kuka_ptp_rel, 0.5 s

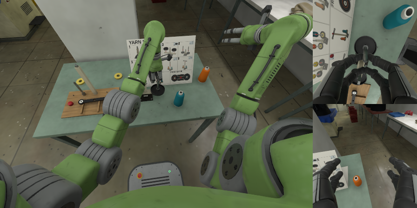R joints 35 4 81 56 51 -103 108, 622 -471 348, 83 -17 -53, -21 -98 -1, 116, tips 18 -66 147, 18 66 147, -18 66 146, -18 -66 147. L joints -27 36 56 21 62 -151 101, 581 -59 161, 0 0 -100, -98 -20 0, 6, tips 19 11 146, 18 -10 146, -18 -5 145, -18 5 145. Torso joints 590. Base. Camera 103 -10 662, 53 -6 -85, -12 -99 0

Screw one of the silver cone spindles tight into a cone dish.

R: PTP_REL {A1 -0.03, A2 0.33, A3 1.28, A4 -1.51, A5 0.02, A6 -0.11, A7 0.09}
R: GRIP(116.5)
L: PTP_REL {A1 0.33, A2 7.40, A3 -8.12, A4 -0.63, A5 -1.60, A6 2.45, A7 -60.98}
L: GRIP(0.0)
SET_torso({t1 -5.1})
